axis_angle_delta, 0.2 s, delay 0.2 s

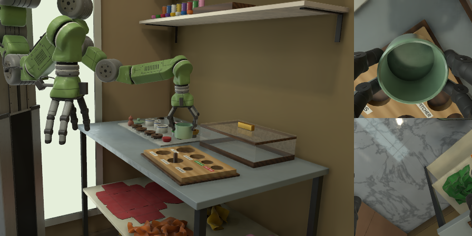R 323 -373 209, 0 0 -100, 0 100 0, 126, tips 18 -74 147, 18 74 147, -18 74 147, -18 -74 147. L 556 198 117, 6 12 -99, 100 2 6, 64, tips 19 40 147, 18 -40 146, -18 -40 146, -18 39 147. Base. Camera 737 -1199 429, -15 97 -19, 99 16 3

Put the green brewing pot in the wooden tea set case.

right position: 0.0 0.0 0.0; rotation: 0.48 -0.88 -0.01 0.1
left position: 1.7 -3.6 -3.3; rotation: -0.61 -0.53 0.59 0.5; gripper: 4.9; thumb: 0.0 -1.2 -0.1; index: 0.0 1.7 -0.3; middle: 0.0 1.7 -0.3; ring: 0.0 -1.7 -0.2
base: 0.0 0.0 0.0
